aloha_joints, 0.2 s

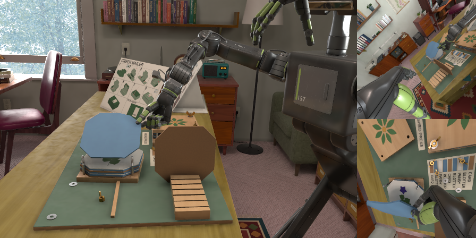R joints 112 41 -123 93 77 -44 -143, 651 -209 158, 91 31 -28, -22 -23 -95, 0, tips 16 39 124, 17 53 126, 6 45 63, -10 43 56, -22 42 51. L joints 114 41 -56 82 96 -105 14, 461 203 460, 0 0 -100, -83 56 0, 96, tips 15 12 123, 21 -106 124, 4 -106 125, -13 -107 122, -28 -104 102. Torso joints 395. Base. Camera 998 764 508, -43 -85 -31, -90 44 2
[1.997, 0.715, -0.978, 1.438, 1.668, -1.832, 0.251, 1.00, 0.015, 0.012, 0.123, 0.021, -0.106, 0.124, 0.004, -0.106, 0.125, -0.013, -0.107, 0.122, -0.028, -0.104, 0.102, 1.955, 0.715, -2.143, 1.621, 1.343, -0.764, -2.491, 0.00, 0.016, 0.039, 0.124, 0.017, 0.053, 0.126, 0.006, 0.045, 0.063, -0.010, 0.043, 0.056, -0.022, 0.042, 0.051, 0.395, 0.000, 0.000, 0.000]

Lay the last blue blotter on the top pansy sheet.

[1.997, 0.715, -0.977, 1.438, 1.669, -1.833, 0.251, 1.00, 0.015, 0.012, 0.123, 0.021, -0.106, 0.124, 0.004, -0.106, 0.125, -0.013, -0.107, 0.122, -0.028, -0.104, 0.102, 1.902, 0.714, -2.142, 1.601, 1.333, -0.727, -2.487, 0.00, 0.021, 0.062, 0.114, 0.021, 0.030, 0.115, 0.006, 0.044, 0.064, -0.010, 0.042, 0.056, -0.021, 0.042, 0.051, 0.395, 0.000, 0.000, 0.000]
